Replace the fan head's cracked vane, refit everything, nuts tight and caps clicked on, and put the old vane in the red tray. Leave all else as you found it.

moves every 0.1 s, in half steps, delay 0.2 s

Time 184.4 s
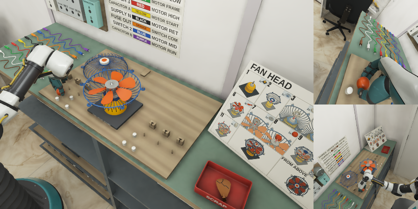C546 R398676438500600500437499578027t516526624i524568625m506568625r491540562l479540556e372639356

R498494500i499492498m500492498l500500498
R502476500500498500500t501516496r500501497l500500498
R510452498500496500500r500501498l500501498
R532432497500494500500
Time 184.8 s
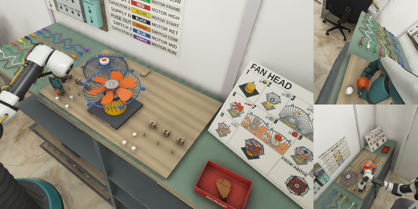C546 R398675438500600500437500577027t516526624i524567625m506568625r490540559l479540553e372638356

R554424495498492500500
R568422491498490500500m500492497r500501499l500501499
R576422489498490500500
R580424485500492500500
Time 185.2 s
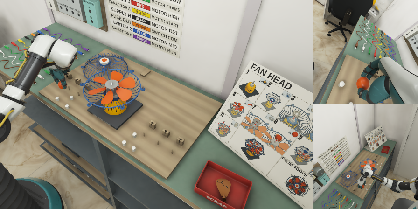C546 R406661437500600500433500574027t516526624i524567625m506568625r490541557l479541551e385632358

R582428479500492500500
R584434473500494500500
R587442470500496500500
R591454462498496500500
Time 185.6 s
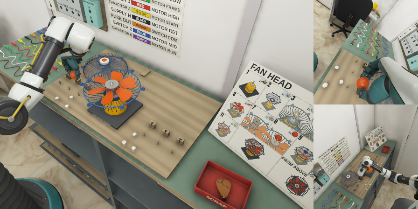C546 R425646433500600500428500569027t516526624i524567625m506568625r490542556l478542551e401620358

R593464456500496498500
R593476450
R587486448500498500500
R569500455500498500500
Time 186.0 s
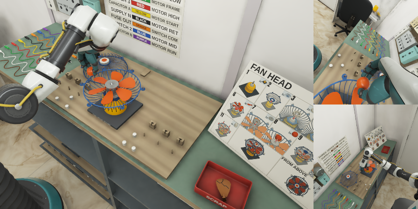C546 R445637425500600500426500567027t516526624i524567625m506568625r490542556l478542551e412608357

R547510469
R524508480
hold
hold
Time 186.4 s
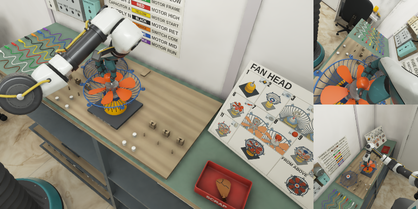C546 R459638416499600500426500567027t516526624i524567625m506568625r490542556l478542551e415601359

hold
hold
hold
R496506500
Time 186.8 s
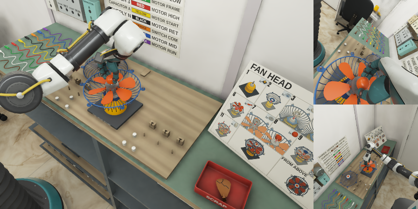C546 R460638416500600500426500567027t516526624i524567625m506568625r490542556l478542551e415601358

R498512498
R496508498
hold
R496496500502498500500
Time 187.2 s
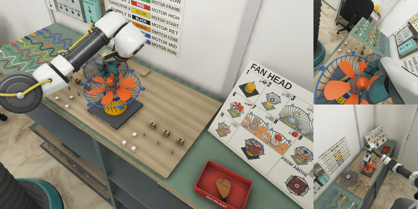C546 R460641416500600500426500567027t516526624i524567625m506568625r490542556l478542551e415602359

hold
R496496500500500500500
R496496498500504500500
R498496498500524500500
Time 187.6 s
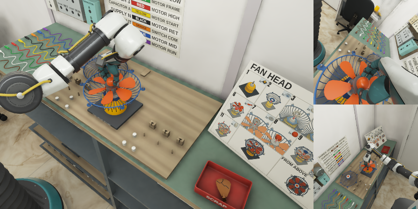C546 R460641416500600500425500566027t516526624i524567625m506568625r490542556l478542551e415602359

R498498498500546500500
R498500498500564498500
R498500498500576500500
R498500498502580500500
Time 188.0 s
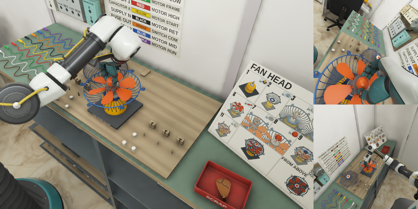C546 R460641416500600500448501585027t516526624i524567625m507568625r490542556l478542551e415606347

R498502498502580500500
R498500500500580500500
R498500500500582500500
R498500500500580500500
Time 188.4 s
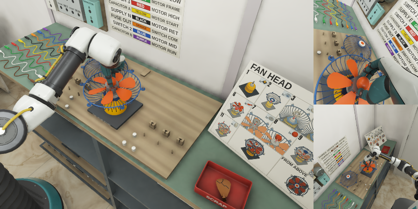C546 R460641416500600500505500600027t515526624i524567625m506568625r490542556l478542551e413609330

R498502500500582500500
R498502500500580498500
R498500500498582498500
R498500500498582500500
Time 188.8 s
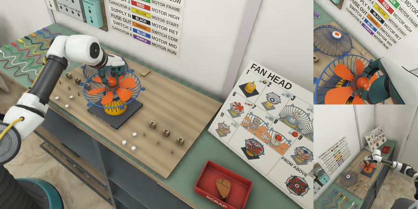C546 R459641416500600501559499580027t515526624i524567625m506568625r490542556l478542551e407617329

R500502498498582500500
R500502498498582500500
R498502498498582500500
R498502498496582500500
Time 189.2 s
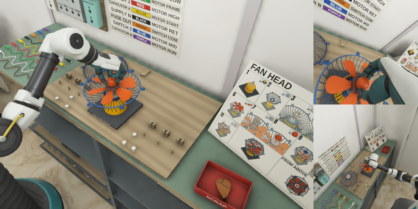C546 R460641416500600501595500532027t515526624i524567625m507568625r490542556l478542551e396627346

R498502498496582500500
R498502498498578500500
R498500498498570500500
R498500498496554500500
